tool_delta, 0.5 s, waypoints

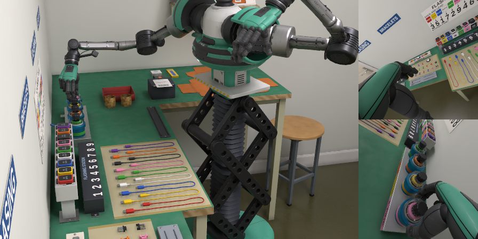R -462 734 1972, 0 100 1, -7 1 -100, 60, tips 15 9 124, 23 85 126, 7 84 125, -10 40 66, -21 38 59. L 206 355 1293, 0 100 0, 88 0 48, 96, tips 15 12 123, 21 -106 124, 4 -106 125, -13 -107 122, -28 -104 102. Base. Camera 1634, 0 39 92, 100 0 0

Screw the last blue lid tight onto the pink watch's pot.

R500501498500500480499t500500500i500500500m500500500r500500500l500500500 L500500500 B500500500
